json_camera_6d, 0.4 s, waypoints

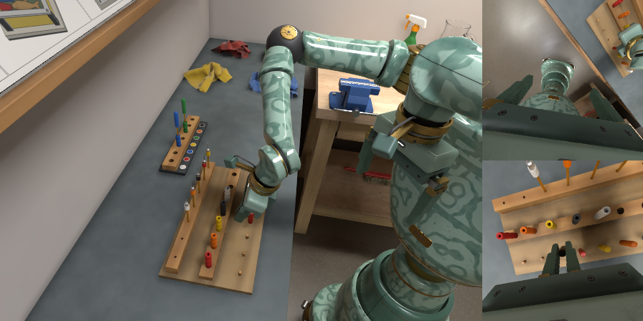R -2 133 816, -38 65 66, 18 -65 74, 13. L 241 48 543, -4 74 67, -41 -62 67, 110. Base. Camera 1587, 4 -74 -67
{"right": {"position": [-0.002, 0.133, 0.816], "rotation": [-0.906, -0.401, -0.134, 0.178, -0.649, 0.740], "gripper": 0.013}, "left": {"position": [0.241, 0.048, 0.543], "rotation": [-0.911, 0.245, -0.333, -0.411, -0.623, 0.665], "gripper": 0.110}, "base": [0.000, 0.000, 0.000]}

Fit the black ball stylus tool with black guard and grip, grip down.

{"right": {"position": [-0.099, 0.001, 0.827], "rotation": [-0.906, -0.402, -0.133, 0.180, -0.650, 0.738], "gripper": 0.000}, "left": {"position": [0.240, 0.048, 0.544], "rotation": [-0.911, 0.245, -0.333, -0.411, -0.623, 0.666], "gripper": 0.110}, "base": [0.000, 0.000, 0.000]}
